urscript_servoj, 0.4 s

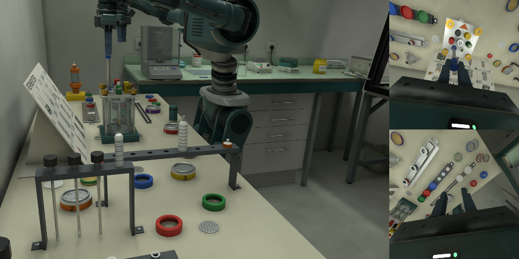R joints 86 85 -69 112 -83 106 60, 359 -418 329, 0 0 -100, -53 -85 0, 34. L joints 103 26 -92 93 -79 94 67, 467 79 327, 1 1 -100, -1 100 1, 18. Torso joints 494. Base. Camera 569 1323 449, -32 -89 -32, -95 32 5
servoj([1.5011, 1.4821, -1.2020, 1.9574, -1.4562, 1.8514, 1.0531]) # right
rq_move(176) # right
servoj([1.7965, 0.4500, -1.5992, 1.6182, -1.3750, 1.6329, 1.1771]) # left
rq_move(214) # left
set_torso([0.494])
set_base([0.000, 0.000, 0.0000])

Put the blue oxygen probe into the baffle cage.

servoj([1.6946, 0.4592, -1.6586, 1.6555, -1.4725, 1.5326, 1.1958]) # left
rq_move(254) # left
set_base([0.000, 0.000, -0.0003])
